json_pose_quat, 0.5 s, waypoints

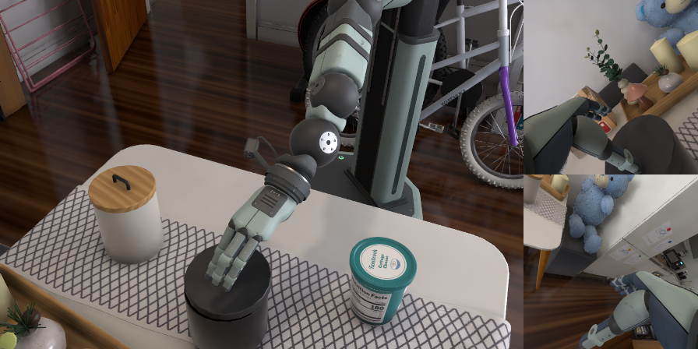R 498 -68 267, 0 0 -100, 100 0 0, 81, tips 13 -10 103, 18 89 104, 3 90 105, -11 90 102. L 627 684 147, 44 11 -89, -68 -61 -41, 81, tips 13 9 104, 17 -86 105, 3 -90 105, -11 -90 102. Camera 754 1129 683, -28 -72 -64, -93 36 0
{"right": {"position": [0.498, -0.068, 0.267], "rotation": [0.000, 0.707, 0.707, -0.002], "gripper": 0.081, "thumb": [0.013, -0.010, 0.103], "index": [0.018, 0.089, 0.104], "middle": [0.003, 0.090, 0.105], "ring": [-0.011, 0.090, 0.102]}, "left": {"position": [0.627, 0.684, 0.147], "rotation": [0.148, -0.878, 0.417, -0.182], "gripper": 0.081, "thumb": [0.013, 0.009, 0.104], "index": [0.017, -0.086, 0.105], "middle": [0.003, -0.090, 0.105], "ring": [-0.011, -0.090, 0.102]}}

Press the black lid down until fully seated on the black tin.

{"left": {"position": [0.609, 0.671, 0.146], "rotation": [0.149, -0.878, 0.416, -0.181], "thumb": [0.013, 0.011, 0.103], "index": [0.017, -0.088, 0.104], "middle": [0.003, -0.089, 0.105]}}
